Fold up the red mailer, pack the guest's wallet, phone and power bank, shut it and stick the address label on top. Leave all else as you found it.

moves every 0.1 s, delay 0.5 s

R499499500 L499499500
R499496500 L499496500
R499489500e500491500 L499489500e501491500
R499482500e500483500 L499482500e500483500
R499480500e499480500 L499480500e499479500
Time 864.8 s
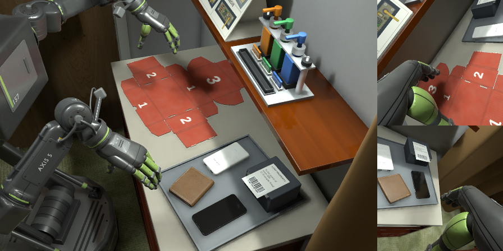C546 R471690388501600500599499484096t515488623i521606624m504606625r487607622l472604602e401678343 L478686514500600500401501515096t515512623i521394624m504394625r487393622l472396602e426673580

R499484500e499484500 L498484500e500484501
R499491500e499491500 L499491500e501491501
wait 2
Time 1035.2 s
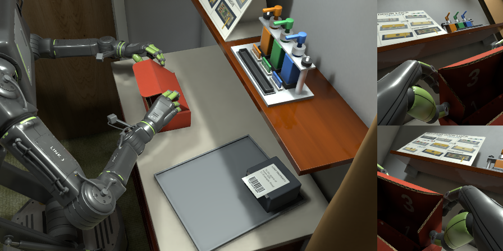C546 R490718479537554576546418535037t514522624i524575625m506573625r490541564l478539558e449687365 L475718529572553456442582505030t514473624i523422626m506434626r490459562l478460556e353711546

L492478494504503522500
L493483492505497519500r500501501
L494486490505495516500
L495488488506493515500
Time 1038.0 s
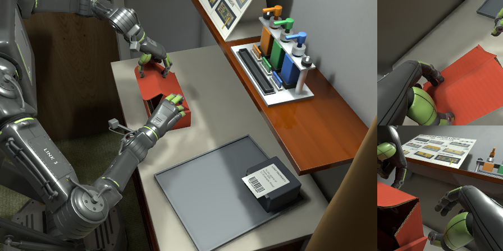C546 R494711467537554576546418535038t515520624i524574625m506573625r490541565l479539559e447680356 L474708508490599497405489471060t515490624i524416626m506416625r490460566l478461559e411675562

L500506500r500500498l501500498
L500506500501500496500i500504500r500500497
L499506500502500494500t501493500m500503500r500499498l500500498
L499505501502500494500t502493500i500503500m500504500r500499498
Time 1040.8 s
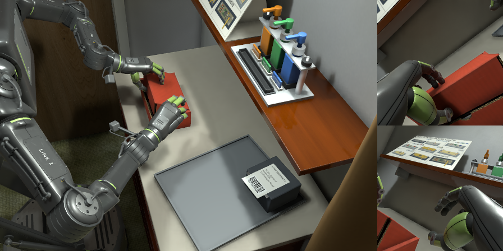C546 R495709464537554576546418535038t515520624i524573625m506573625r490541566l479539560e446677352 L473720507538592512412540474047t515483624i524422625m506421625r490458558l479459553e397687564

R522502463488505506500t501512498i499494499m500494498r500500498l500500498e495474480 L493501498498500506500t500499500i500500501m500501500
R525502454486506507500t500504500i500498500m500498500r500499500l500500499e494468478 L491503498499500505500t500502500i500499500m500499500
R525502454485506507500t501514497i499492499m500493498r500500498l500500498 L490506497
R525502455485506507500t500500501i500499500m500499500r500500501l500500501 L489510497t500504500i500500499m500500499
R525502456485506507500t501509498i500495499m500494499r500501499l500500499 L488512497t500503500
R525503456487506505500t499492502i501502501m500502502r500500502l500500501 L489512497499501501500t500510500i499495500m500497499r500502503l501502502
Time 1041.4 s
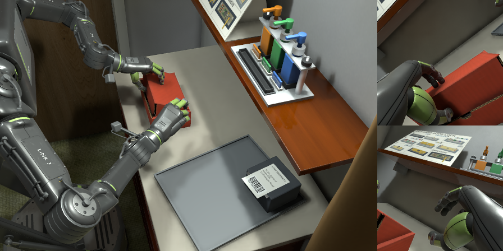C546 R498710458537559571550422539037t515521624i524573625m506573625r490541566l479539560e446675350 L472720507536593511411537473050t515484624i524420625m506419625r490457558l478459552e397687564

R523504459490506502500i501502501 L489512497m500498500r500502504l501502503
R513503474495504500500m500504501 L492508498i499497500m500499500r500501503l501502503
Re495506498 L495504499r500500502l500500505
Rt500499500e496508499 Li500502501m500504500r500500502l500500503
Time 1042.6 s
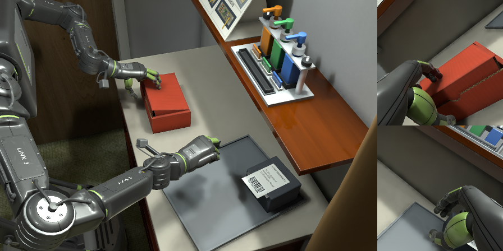C546 R518714423536583541566446551030t515524624i524569626m507570625r490540566l478539559e439660338 L467725505534594510411535473075t514496624i524407625m506405625r490459564l479461559e394690563

Re497506500 Lm500509499
R499498501500501500500 L497502500
R498500500e496509501 Lt501503500i499502500m500507499
R504501491501502496500 L496505500i499501500m500506500
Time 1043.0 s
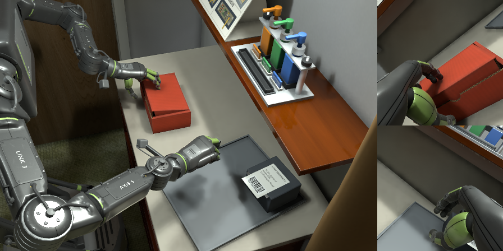C546 R518714423536583542566446551030t515524624i524569626m507570625r490540566l478539559e437663338 L467725505534594510410535473072t514496624i524410625m506407626r490459566l478461560e394690563

R510505478503504491500 L494507499
R513507471504506489500 L493508499t500501500i500500501m500505500
R514509468506507486500 L494509499m500505500
R515510466509508482500 L496510500
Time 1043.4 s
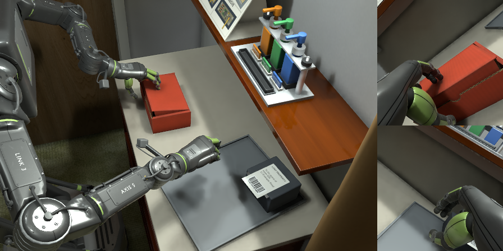C546 R518714423536583541567446551030t515524624i524569626m507570625r490540566l478539559e436665338 L467725505534593510410535473071t514496624i524410625m506409625r490459566l478461560e394690564

R516512464510509480500 L498510501i501500500e501500500
R519514467509509480500 L497510501
R527519482507507485500 L498506501m500504500
R533522498505505490500 L498505501i500500499m500504501
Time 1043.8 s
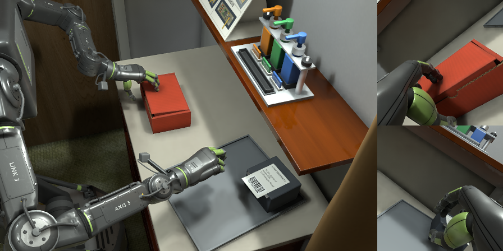C546 R523716414549576543562435544030t515524624i524569626m507570625r490540566l478539559e428676339 L465728505534594510410535473075t515498624i523409626m507408625r490459566l478461560e394691563

R523515505503503494500
R508505503
Lm499503501
Li500499500
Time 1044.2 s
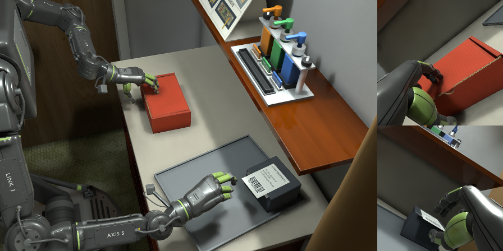C546 R532721399573552545545415527030t515524624i524569626m507570625r490540566l478539559e417699351 L465730505534593510411536473075t515498624i524409626m507408625r490459566l478461560e393691563

Lm499503501
hold
R500498502
Lm500503501
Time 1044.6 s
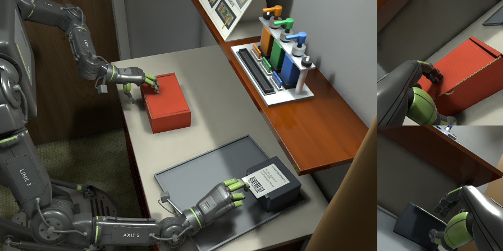C546 R541726400578545544539411522030t515524624i524569626m506570625r490540566l478539559e424705364 L465730505535593510411536473075t515498624i524409625m507408625r490459566l478461560e393691563

hold
hold
R505499504t500502500i500498500m500499500 L498498501t500488500i500512500m500512500
R510499507t501506499i499496499m500497499r500500499l501500499 L498491501t500487500i500513500
R512499509t500502500i500499500m500499500r500500499l501500500 L498485501t500488500i500513500m500512500
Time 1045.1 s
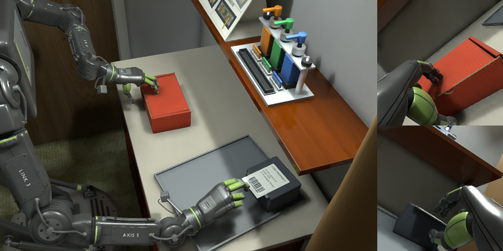C546 R541726400578545544540411522030t515524624i524569626m506570625r490540566l478539559e424705364 L465730505535593510411536473076t515498624i524408625m506408625r490459566l478461560e393691563

R512498508t501505499i500497499m500497499 L498482501t500489500i500512500m500512500
R512498508t500499500i501500500m499500500 L497482500t500490500i500512500m500512500
R511498507t500504499i500498499m500498499r500500499l500500499 L498482501t500491500i500512500m500512500
R506498505t500502501i500497501m500496501r500500501l500500501 L499483503500500501500t500491500i500505500m500510500
R501499502499499500500 L500484506500501502500t500491500i500505500m500505500e504489506
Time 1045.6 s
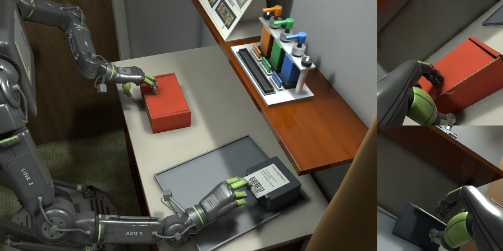C546 R543726401578545544540411522027t515526624i524567625m506569625r490540566l478539559e427705365 L465729505533594510410535473059t515490624i524417625m506416625r490459566l478461560e394691563

Rt500502501i500497501 L501487509499502503500t500497500m500504500e500486510
R499498500500500500500t500504500i500494500m500495500 L502491512498503503500t500496500e496485512
Rt500505500i500494500m500494500 L503494515499503504500t500498499m500503499
Rt500505500i500493500 L504495517499503504500t500498500m500501500
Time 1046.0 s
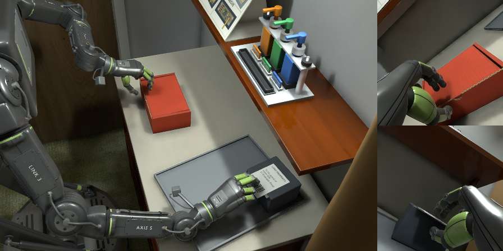C546 R549726405578545544540411522023t515529624i524565625m506567625r490540565l479539559e432704369 L464721505533594510410534473033t515478624i524431625m506430625r490459566l478461560e395689564

Rt500504500i500499500m500494500 L505496516498503504500t500497499i499502499m500502499l500500499
R498499500t500505500i499500499m500500499 L505497516498503504500t500501500i499500500m500499500l501500500
R498496500t499505500 L504497516499503505500t499500500i500500501m500499500
R499492500t499505500 L504497516499503505500i500499501
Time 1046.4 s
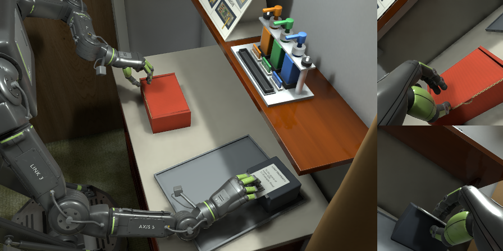C546 R550726405577546544540411523016t515531625i524562626m506563626r490540566l479539560e433704369 L465716507530595508408531475021t515472624i524436625m506436625r490459566l478461560e395684568

R500485500t500501500i500498500m500498500 L505497516499503504500
R500480500t501505498i500496499m500495499r500500498l500500499 L505497516499503504500
R501478501t500502500i500495500m500495500r500500499l500499500 L504496516498503504500
R502478502i500495500m500495500 L504497516498503504500
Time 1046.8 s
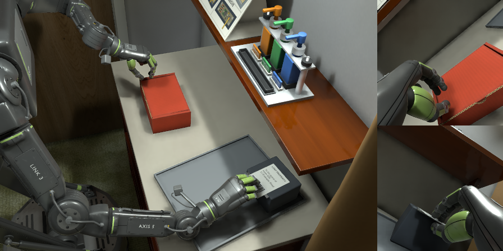C546 R550726405577545544540411522006t516538625i524558626m506558626r490540566l479539560e433704369 L467715515523597504405524479016t515469624i523437625m506438625r490459566l479461559e391678573

R502478502t500502499i500500499m499500500 L504497516499503504500
R502479502t501507497i499499499m500499499r500500499l500501499 L505496516499503504500
R500478500t501511495i499498498m500497497r500500497l501500497 L504497516499502505500
R497479499i499496498 L504497516499503505500
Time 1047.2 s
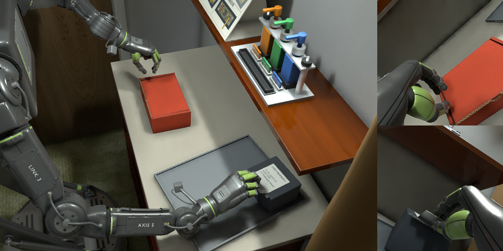C546 R550720405577546544540411522000t515542624i523557625m506557625r490540566l479539560e432703366 L469714522516599502403516483018t515470624i523436626m506437625r490459566l479461560e388673577

R495479498t501509497i499495498m499495498r500500497l501501497 L504497515499503504500
R495480498r500500497l501501497 L504496515499502504500
R496487498 L502497509499502502500
Rm500496498r500500497l500500498
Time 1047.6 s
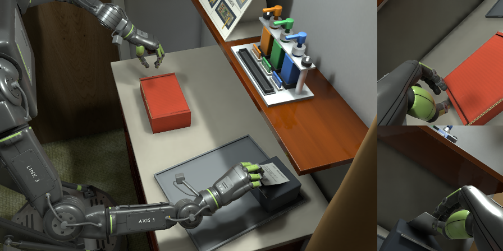C546 R551712406577546544540411523000t515542624i523555625m506555625r490540565l479539560e433700363 L471713529510600499401510487018t515470624i523436626m506437625r490459566l479461560e386668580

Rr500500497l500500498 L499499500500500500500
Rl500500498
hold
Rt500508497r499501498l500501498
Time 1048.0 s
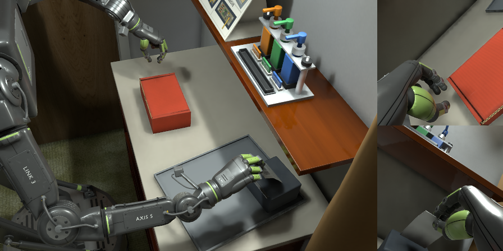C546 R550703405577546544540411523000t515543624i523555625m506555625r490540562l479540556e432697358 L473712535503600497400502491018t515470624i523436626m506437625r490459566l479461560e385665581

L499500500
R499499499 L498500500
Rr500502499l500501499
hold
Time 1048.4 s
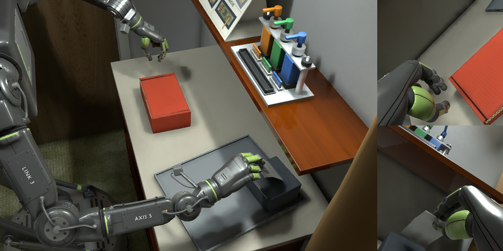C546 R549702405577546544540411522000t515543624i523555625m506555625r491540558l479540553e431697358 L473712536502600497400502492018t515470624i523436626m506437625r490459566l479461560e385664581

hold
R486497516499493500500
R474497533498485500500e499493491
R470497539498482501500 L499499501
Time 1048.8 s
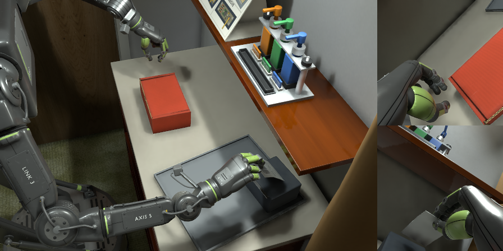C546 R550702405577546544540411522000t515543624i523555625m506555625r490541557l479541551e431697358 L473712536502600497400502491018t515470624i523436626m506437625r490459566l479461560e385664581

R471497539499481501500 L499500501
R471496539499481500500
R471497539498481501500
R471496540498481501500
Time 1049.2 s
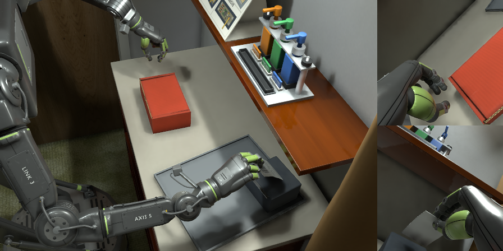C546 R549702406577546545539411523000t515543624i523555625m506555625r490542556l478541551e431696357 L473712536502600497400502491018t515470624i523436626m506437625r490459566l479461560e385664581

R471497539498482501500 L499500500
R471497539499482501500
R471497539499481500500
R471496540498481500500
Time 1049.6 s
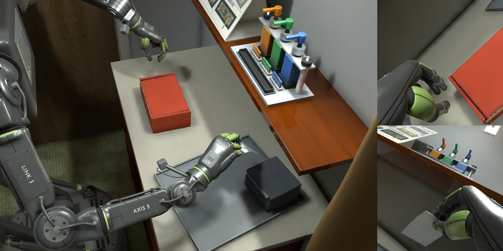C546 R534702425560548564531412537000t515543624i523555625m506555625r490542556l478541551e432692353 L473712536502600497400502491018t515470624i523436626m506437625r490459566l479461560e385664581

R472496540498481501500
R472497540498481501500 L499500500
R472497540498482501500
R471497540498482501500
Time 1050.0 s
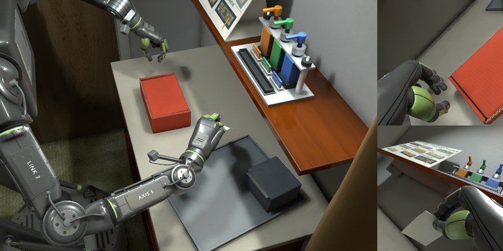C546 R523701441542551575522414546000t515543624i523555625m506555625r490542556l478541551e438688353 L473712536502600497400502491018t515470624i523436626m506437625r490459566l479461560e385665581

R471497540499482501500
R472497540499482501500
R472497541498482500500 L500500500
R474499542498484500500
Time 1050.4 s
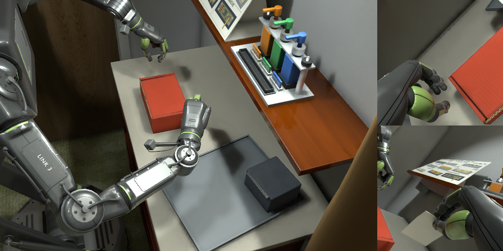C546 R510701459519553583509415552000t515543624i523555625m506555625r490542556l478541551e446686359 L473712536502600497400502491018t515470624i523436626m506437625r490459566l479461560e385665581

R476501543499488500500
R479505544499493500500
R484508542 L498499499
R490514524
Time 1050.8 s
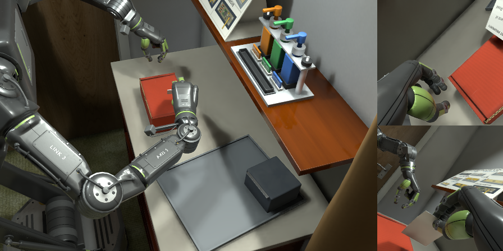C546 R495700479492556583494417555000t515543624i523555625m506555625r490542556l478541551e455685371 L473713537502600497400502491018t515470624i523436626m506437625r490459566l479461560e385665581

R497519504501500500500
R502521490
R504518485
R504517483
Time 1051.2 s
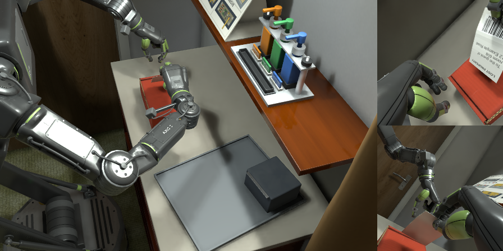C546 R484702498477558578484418555000t515543624i523555625m506555625r490542556l478541551e461686387 L473713537502600497400502491018t515470624i523436626m506437625r490459566l479461560e385665581

R504516484 L501499495
R503515486t499507497m500495497 L506501477e519504492
R502515488 L511503457e534510484
R502515489 L514503448
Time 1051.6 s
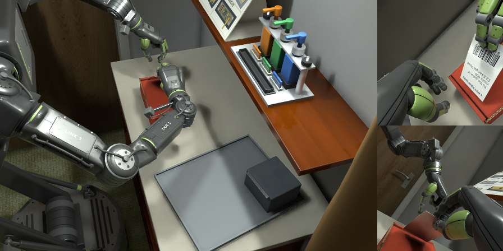C546 R482709503476557578483418555000t515543624i523555625m506555625r490542556l478541551e459690393 L473713537502600497400502491018t515470624i523436626m506437625r490459566l479461560e385665581

R502514491 L513503450
R500508495 L508501469
L501500489
hold
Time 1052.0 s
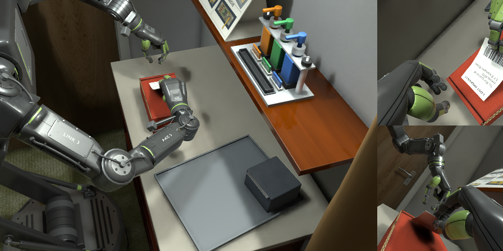C546 R484717497477557579483418555000t515543624i523555625m506554624r490542556l478541551e457692391 L474714533502600496400502491018t515470624i523436626m506437625r490459566l479461560e388666580

L498499501
hold
R500499499
R501499499
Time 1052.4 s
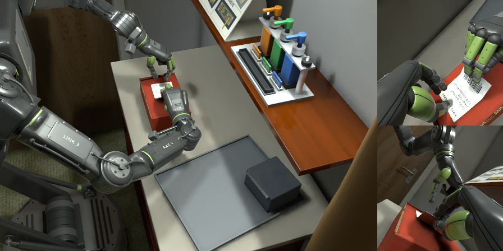C546 R486723493476557579484418555000t515543624i523554624m507554624r490542556l478541551e456694391 L480715514502600497400502492018t515470624i523436626m506437625r490459566l479461560e403671571

L500498499
R499499499
R499499499
L499499500
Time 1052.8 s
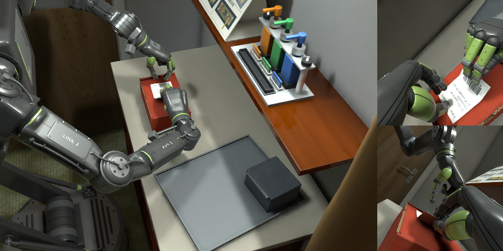C546 R485723493476557579483418555000t515543624i523554624m507554624r490542556l478541551e456694391 L480715514502600497400502491018t515470624i523436626m506437625r490459566l479461560e403671571

hold
L501507496
L505520489
L506524487
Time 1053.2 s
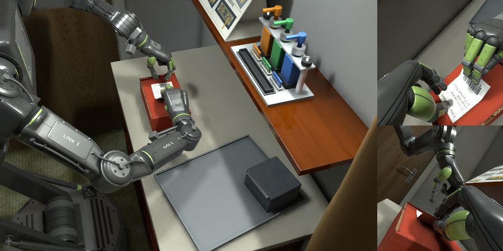C546 R486723493476557579483418555000t515543624i523554624m507554624r490542556l478541551e456694392 L480715514502600497400502491018t515470624i523436626m506437625r490459566l479461560e403671570

L503518492
L500512498
L499510500
R499498500t500504499i500498499m500498499 L498508500
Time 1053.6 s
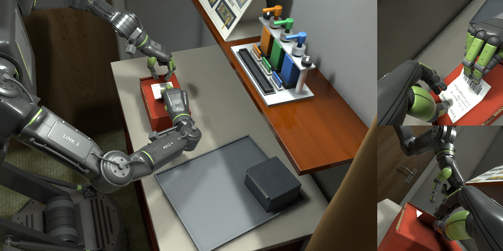C546 R486723493476557579483418555000t515543624i523554624m507554624r490542556l478541551e456694391 L480715514502600497400502491018t515470624i523436626m506437625r490459566l479461560e403672570

R499497500t500501500i500501500m500499500 Li501499500
R500497499t500498500i500503500m500502500 Lt501500500
R500497499t500496500i500505500m500504500 Lm500499501
R500497500t500493499i500505500m500507500r500499502l500499501
